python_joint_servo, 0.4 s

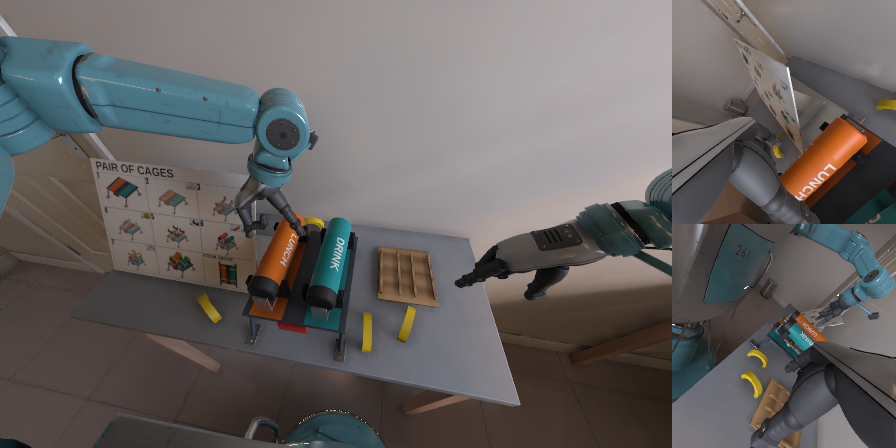R joints 72 72 -56 126 110 -71 -37, 371 -221 992, 0 0 -100, 6 100 0, 63, tips 15 -6 125, 15 100 126, 6 44 74. L joints 122 30 -112 107 105 -99 156, 437 177 990, -14 -24 -96, -2 -97 24, 72, tips 15 13 123, 16 -105 124, 6 -44 75. Torso joints 272. Base. Head 8 47. Camera 162 11 1327, 68 10 -73, 14 -99 0
right.servo_j([1.263, 1.262, -0.978, 2.198, 1.919, -1.242, -0.640])
right.gripper.move(0.063)
right.move_thumb(0.015, -0.006, 0.125)
right.move_index(0.015, 0.100, 0.126)
right.move_middle(0.006, 0.044, 0.074)
left.servo_j([2.133, 0.527, -1.960, 1.866, 1.827, -1.731, 2.719])
left.gripper.move(0.072)
left.move_thumb(0.015, 0.013, 0.123)
left.move_index(0.016, -0.105, 0.124)
left.move_middle(0.006, -0.044, 0.075)
torso.move(0.272)
base.move(0.000, 0.000, 0.000)
head.move(0.140, 0.812)

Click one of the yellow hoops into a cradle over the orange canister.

left.servo_j([2.140, 0.534, -1.952, 1.887, 1.800, -1.734, 2.649])
left.gripper.move(0.065)
left.move_thumb(0.015, 0.008, 0.125)
left.move_index(0.015, -0.101, 0.126)
left.move_middle(0.006, -0.043, 0.074)
